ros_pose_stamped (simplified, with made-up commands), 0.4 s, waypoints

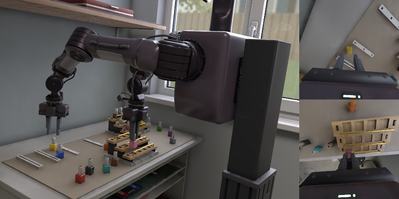R 348 62 116, 0 0 -100, 14 -99 0, 13. L 636 250 89, 0 0 -100, -78 -63 0, 29. Base. Camera -401 857 470, 64 -75 -18, -74 -66 9
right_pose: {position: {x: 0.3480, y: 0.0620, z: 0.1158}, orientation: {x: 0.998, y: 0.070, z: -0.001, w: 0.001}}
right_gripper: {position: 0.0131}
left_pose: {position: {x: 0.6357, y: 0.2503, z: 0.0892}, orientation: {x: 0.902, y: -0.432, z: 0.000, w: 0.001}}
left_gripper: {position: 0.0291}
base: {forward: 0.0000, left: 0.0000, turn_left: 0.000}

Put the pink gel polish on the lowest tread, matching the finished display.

right_pose: {position: {x: 0.3483, y: 0.0610, z: 0.1086}, orientation: {x: 0.998, y: 0.070, z: 0.001, w: 0.000}}
right_gripper: {position: 0.0089}
left_pose: {position: {x: 0.6354, y: 0.2500, z: 0.0896}, orientation: {x: 0.902, y: -0.432, z: -0.001, w: 0.000}}
base: {forward: -0.0001, left: 0.0001, turn_left: 0.000}
